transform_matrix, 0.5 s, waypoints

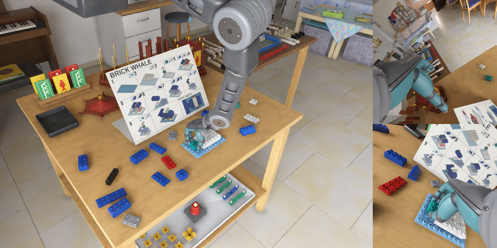R 156 -363 25, -2 0 -100, -2 100 0, 25, tips 15 27 124, 23 67 125, 5 67 125, -10 43 56. L 457 -52 377, 0 0 -100, -100 0 0, 96, tips 15 12 123, 21 -106 124, 4 -106 125, -13 -107 122. Base. Camera -378 -931 747, 51 59 -62, 76 -65 0
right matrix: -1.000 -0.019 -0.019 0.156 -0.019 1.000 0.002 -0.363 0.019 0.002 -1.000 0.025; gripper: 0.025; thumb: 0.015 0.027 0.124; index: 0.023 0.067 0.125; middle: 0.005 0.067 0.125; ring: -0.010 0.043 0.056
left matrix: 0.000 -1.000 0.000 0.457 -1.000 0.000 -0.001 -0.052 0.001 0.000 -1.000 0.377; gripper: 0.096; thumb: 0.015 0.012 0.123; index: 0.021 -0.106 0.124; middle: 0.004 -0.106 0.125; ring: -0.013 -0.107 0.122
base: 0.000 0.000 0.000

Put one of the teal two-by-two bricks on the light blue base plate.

right matrix: -1.000 -0.019 -0.018 0.156 -0.019 1.000 0.000 -0.363 0.018 0.001 -1.000 0.027; gripper: 0.033; thumb: 0.015 0.022 0.124; index: 0.023 0.072 0.125; middle: 0.005 0.071 0.125; ring: -0.010 0.043 0.055
left matrix: 0.000 -1.000 0.000 0.457 -1.000 0.000 0.000 -0.051 0.000 0.000 -1.000 0.377
